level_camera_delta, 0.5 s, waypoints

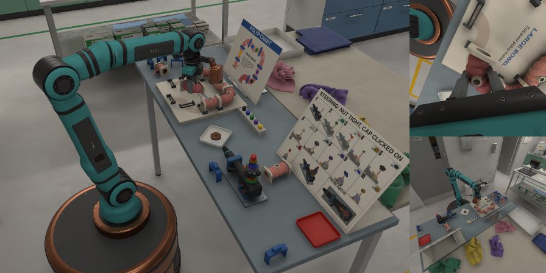R -57 881 1417, -1 100 0, 35 0 94, 39. Base. Camera 1848, 0 63 78, 100 0 0

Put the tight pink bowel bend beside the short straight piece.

R494546470499510500490 B500500500
